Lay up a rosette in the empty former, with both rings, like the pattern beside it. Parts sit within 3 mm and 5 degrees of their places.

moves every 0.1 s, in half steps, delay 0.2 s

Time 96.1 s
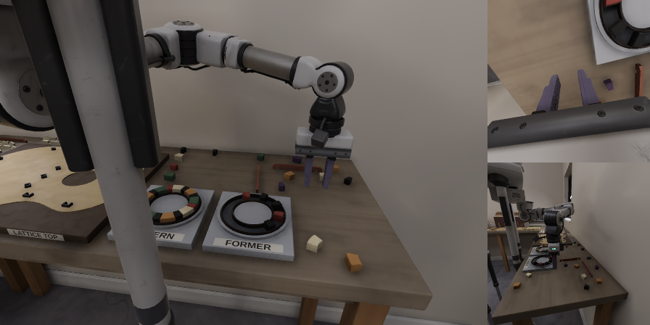C526 R545576377500600500401500511029e465503417

R595500580500424498500
R590504577500426500500
R575518564502438500500
R556532550502454498500
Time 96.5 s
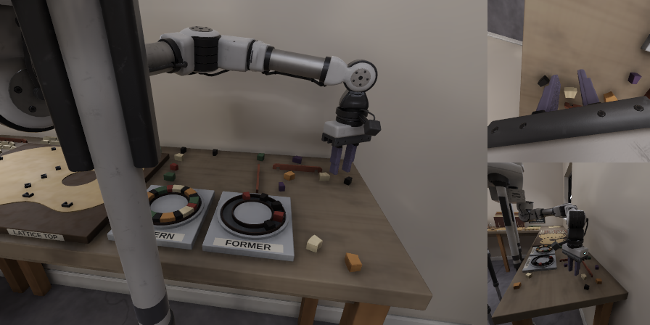C526 R565576395499600499410499456029e475506411

R533536530502472498500
R515530513502488500500
R505518503502496500500
R502506500
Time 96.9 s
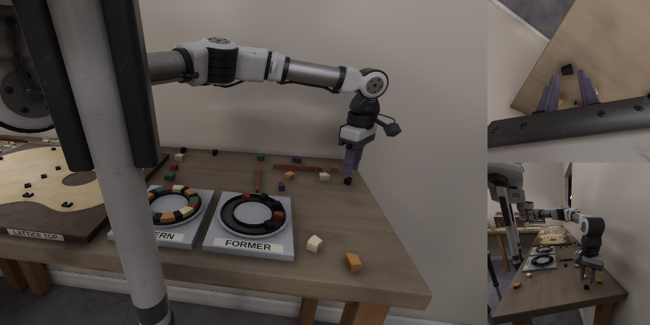C526 R575582404500600499427499432029e485511404

hold
hold
R500506500
R500514500
R498522500
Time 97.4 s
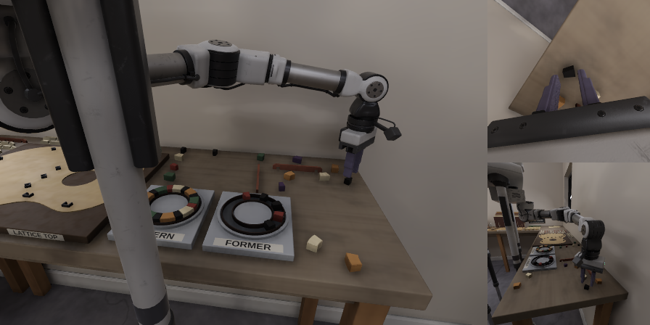C526 R575584404500600500428500431029e486513403

R498524500500502500470
R500518500
hold
hold
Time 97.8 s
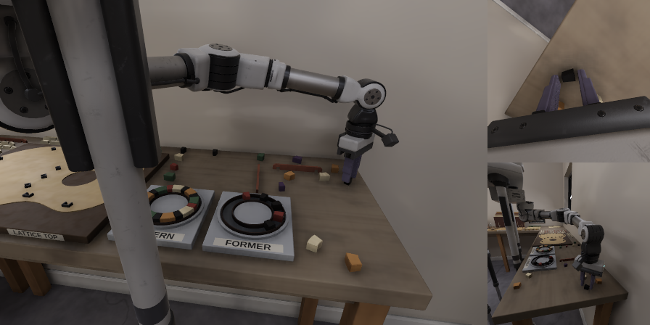C526 R575588404500600500427500432029e486515403

R500500502
hold
hold
hold
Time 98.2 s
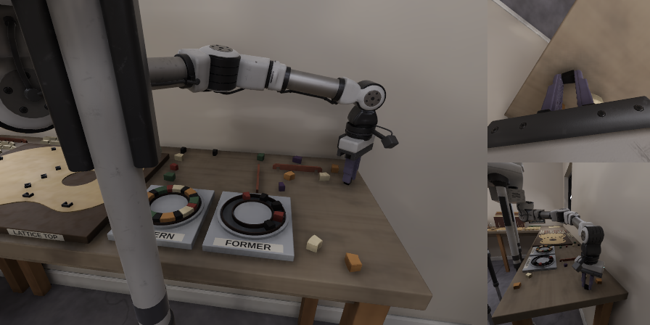C526 R575589404500600500427500432019e486515403

hold
R498482498
R493464495500498500500
R480444484500494500500
R463436469500490500500
R441452453500484500500
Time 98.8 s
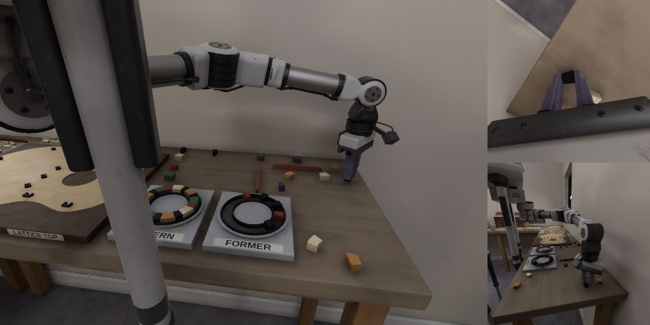C526 R575585404500600500427500431019e485513404

R422480439498478500500
R409496429498474502500
R404500424498474502500
R404502422498474500500
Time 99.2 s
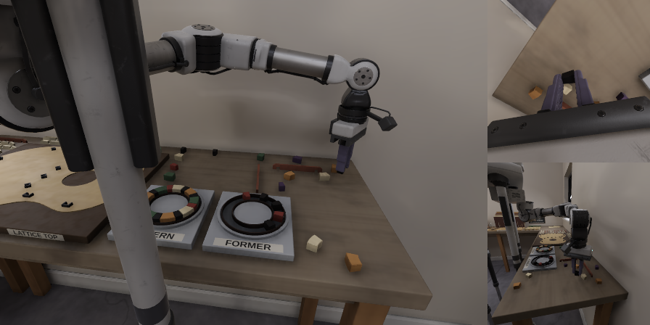C526 R563576394501600501436501423019e475504411

R404502422498474500500
R404502422498474502500
R404502422498476502500
R404502422498474502500
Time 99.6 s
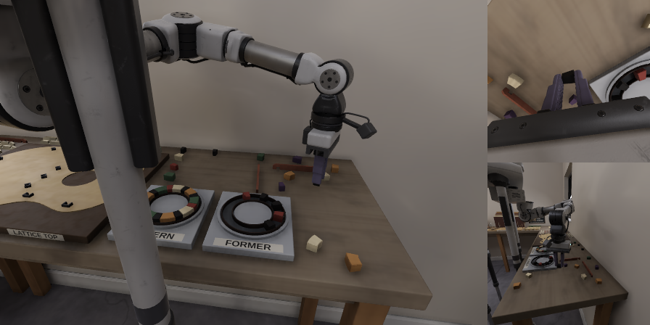C526 R543575378501600501452501412019e463498417

R404502424498474502500
R406502424500474500500
R411502427500476500500
R426508440498480500500
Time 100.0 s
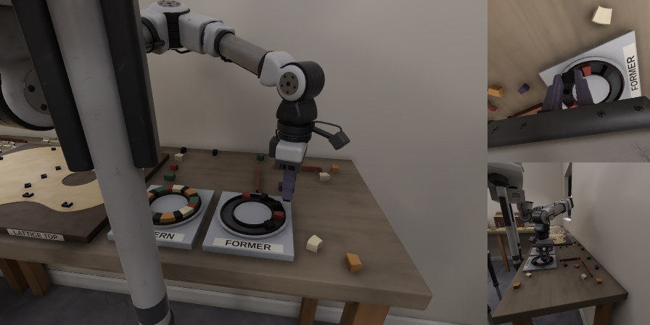C526 R522576362500600501469501405019e457492418

R446518456498484502500
R468524474498490502500
R487524486
R495516495
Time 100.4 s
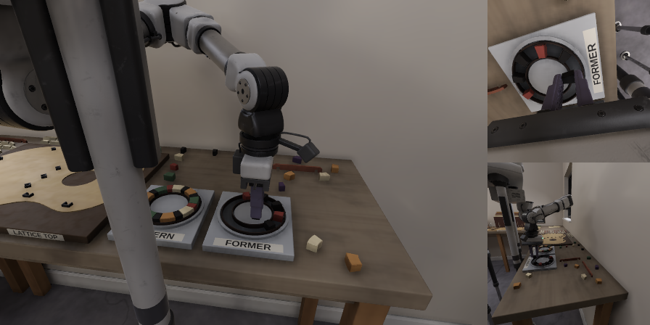C526 R506577349500600501484501401019e456489418

hold
R500500500
hold
hold
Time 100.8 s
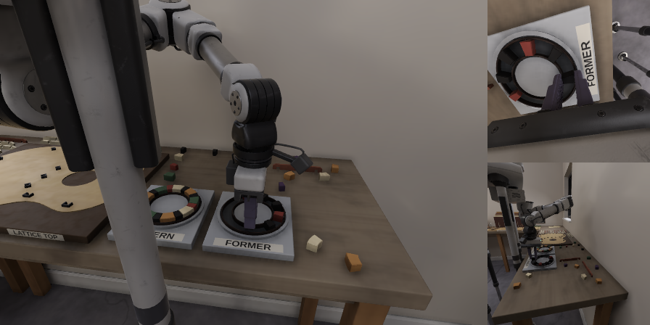C526 R504581347500600500485500401019e457491418

hold
R500502500500498500500
R500504500502496500500
hold
R500502500
R500504500
R502506500
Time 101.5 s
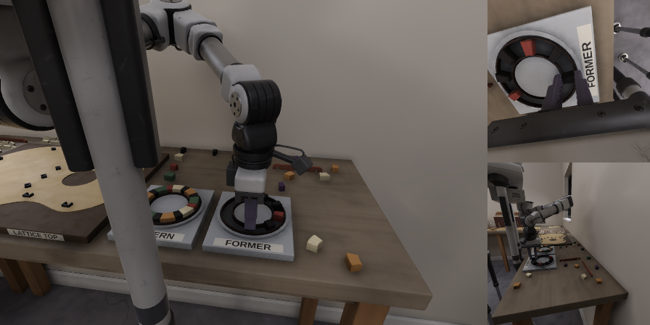C526 R504581347500600501487501401019e458491417

R502508500
R500508500
R500508500
R500506500
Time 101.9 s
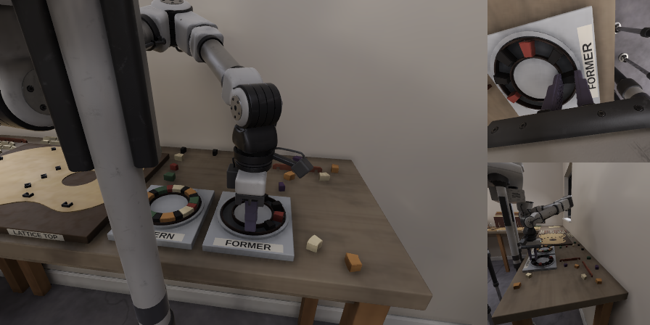C526 R505583347500600501487501401019e459492417

R500506500
R500506500
R500504500
hold
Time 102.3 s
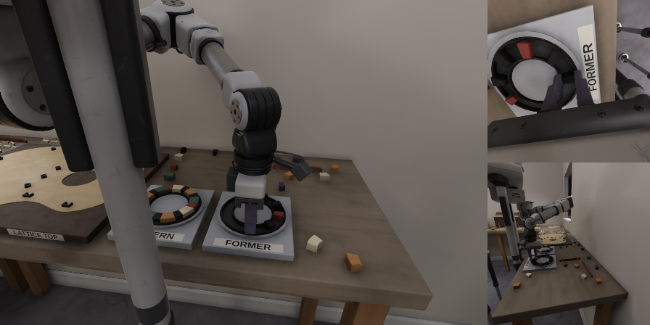C526 R505584347500600501487501401019e459492417

hold
R500502500500500500510
hold
hold
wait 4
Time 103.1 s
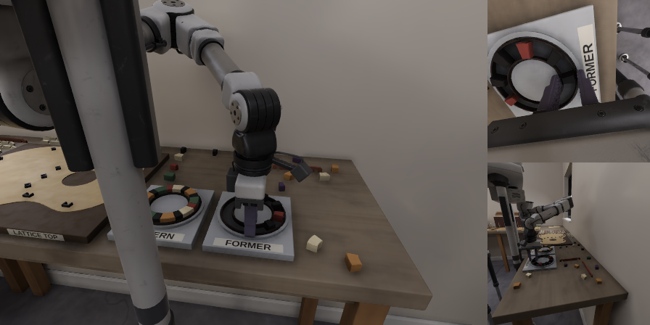C526 R505584347500600501487501401029e459493417

hold
R499482504500502500500
R494466509500506500500
R483462528500520500500
R472468549500536500500
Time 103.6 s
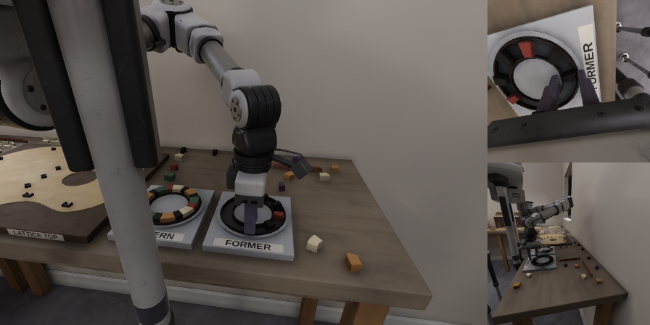C526 R504582348500600501486501401029e458492417

R459482574500552500500
R446494591500564500500
R438500601500570502500
R434500602500572502500
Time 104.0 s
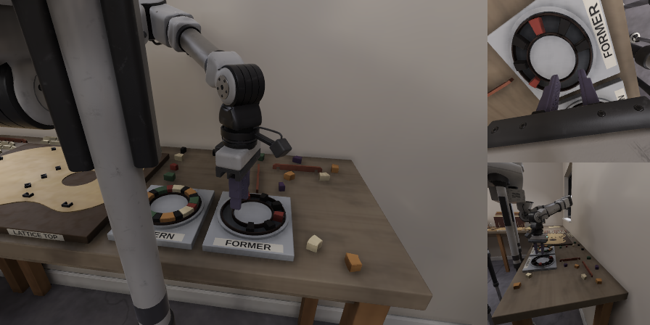C526 R497576360501600501457501410029e443488422

R431500600500572500500
R429500599502574500500
R427500597502574502500
R424500596502572502500
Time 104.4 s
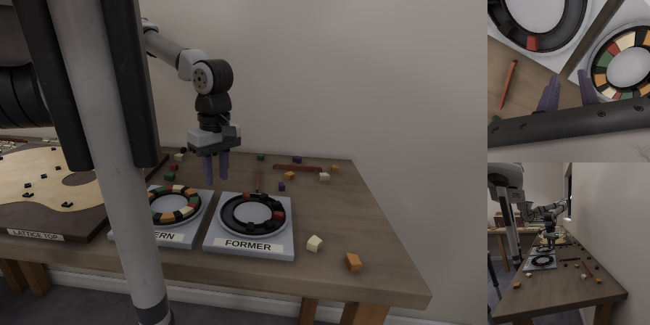C526 R483576381501600500418501443029e411490424

R422502594500572500500
R421500590500572500500
R420500586502572502500
R423502582502570502500
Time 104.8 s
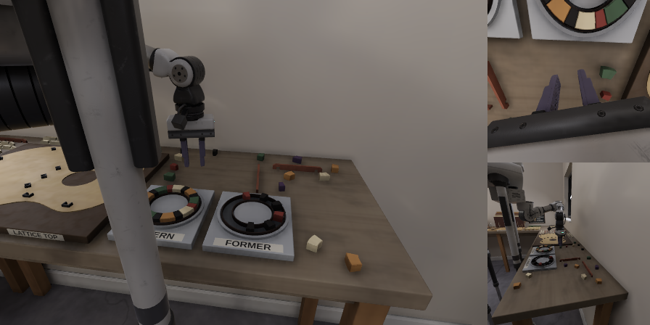C526 R466576401501600499400501493029e383493415

R435514567502560502500
R449528550500546502500
R471532529500528500500
R488528513500514500500
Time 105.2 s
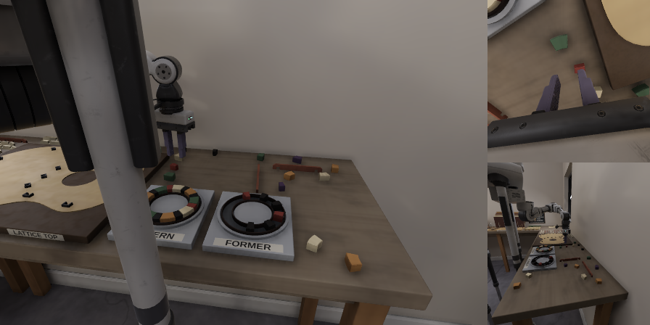C526 R451578417501600500408501539029e366496405

R497516505
hold
hold
hold
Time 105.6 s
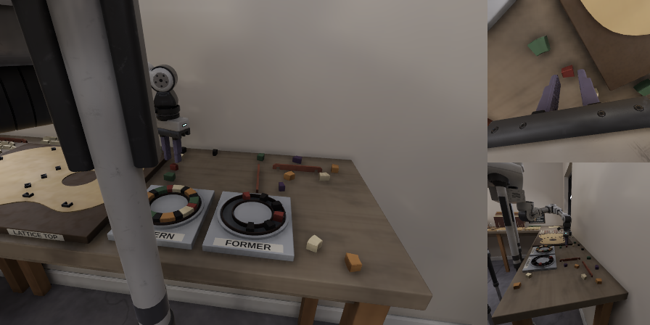C526 R448583420501600499412501547029e363499404

hold
R502506500
R502514500502498502500
R502522500
R502524500500498500471
R502516500
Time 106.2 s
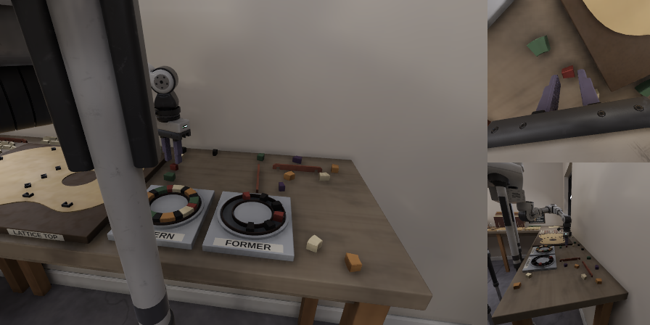C526 R449585420500600500412500547029e364500404

R500508500
hold
hold
hold
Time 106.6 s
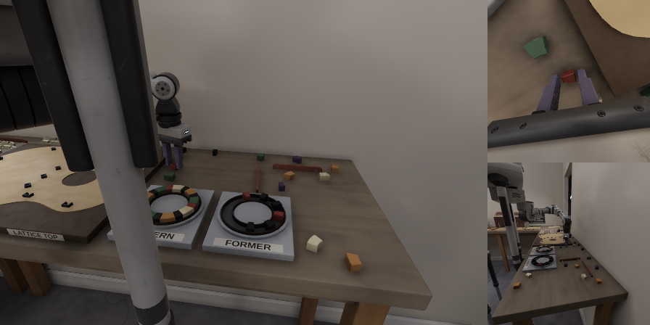C526 R449588420500600500411500546027e364501405

hold
hold
R502482498
R507464494500496500500
R521446483500488500500
